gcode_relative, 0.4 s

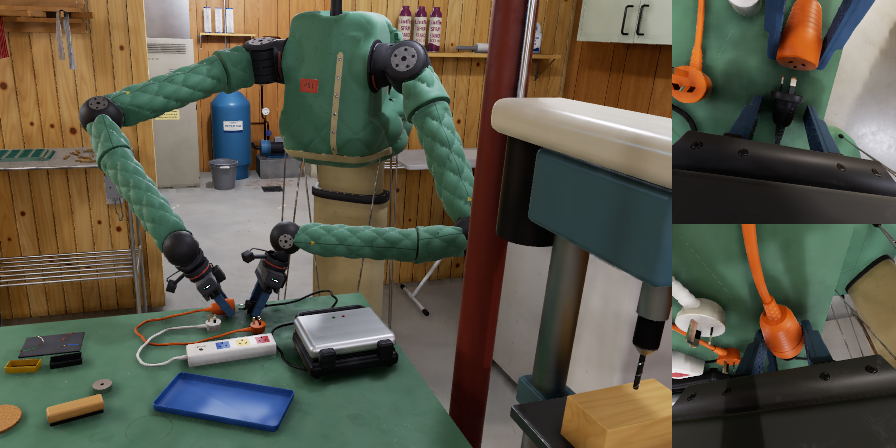R 629 -59 23, -34 41 -85, -77 -64 0, 44. L 587 -4 17, 26 -33 -91, -78 -63 0, 54. Camera 1806 696 727, -88 -34 -32, -37 93 3

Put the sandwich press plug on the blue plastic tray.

T1 G91 G1 X0.0 Y0.0 Z0.0 A0.0 B0.0 C0.0 S34.0
T2 G91 G1 X0.2 Y0.3 Z-0.4 A-0.1 B0.1 C0.1 S0.0
